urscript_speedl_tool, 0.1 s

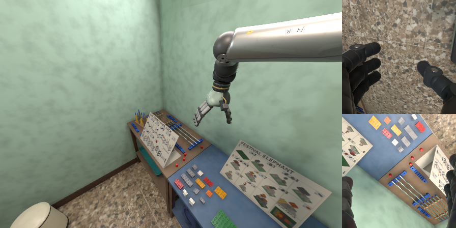R 188 309 414, 0 100 0, -100 0 2, 126, tips 0 -75 145, 23 74 147, 0 74 147, -23 74 147. L -322 1117 -326, -26 91 -32, 78 39 48, 50, tips 0 34 145, 23 -33 147, 0 -33 147, -23 -33 147. Base. Head 1 33. Camera 1641, 0 55 83, 100 0 0

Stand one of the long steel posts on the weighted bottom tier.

speedl(in_tool([-0.004, 0.006, 0.001, 0.00, 0.00, 0.00]), a=5) # right
rq_move(0) # right
set_thumb([0.000, 0.000, 0.000]) # right
set_index([0.000, 0.000, 0.000]) # right
set_middle([0.000, 0.000, 0.000]) # right
set_ring([0.000, 0.000, 0.000]) # right
speedl(in_tool([0.000, 0.000, 0.000, 0.00, 0.00, 0.00]), a=5) # left
rq_move(154) # left
set_thumb([0.000, 0.000, 0.000]) # left
set_index([0.000, 0.000, 0.000]) # left
set_middle([0.000, 0.000, 0.000]) # left
set_ring([0.000, 0.000, 0.000]) # left
set_base([0.225, 0.193, -0.04])
set_head([0.00, 0.00])
